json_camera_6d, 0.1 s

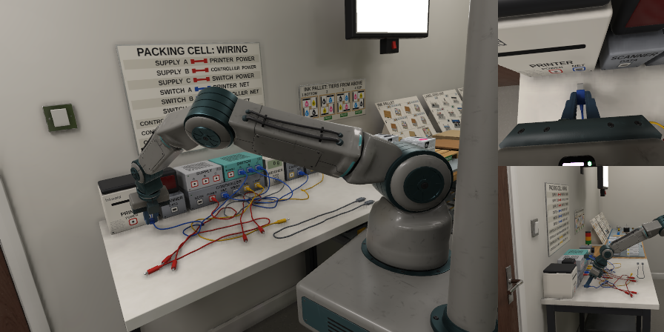R -322 175 970, -16 75 64, 85 -22 47, 15. Base. Camera 415, -10 -96 -25
{"arm": {"position": [-0.322, 0.175, 0.970], "rotation": [-0.493, -0.624, 0.607, 0.855, -0.216, 0.472], "gripper": 0.015}, "base": [0.000, 0.000, 0.000]}

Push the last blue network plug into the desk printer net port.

{"arm": {"position": [-0.328, 0.179, 0.982], "rotation": [-0.491, -0.624, 0.608, 0.856, -0.213, 0.472], "gripper": 0.000}, "base": [0.000, 0.000, 0.000]}
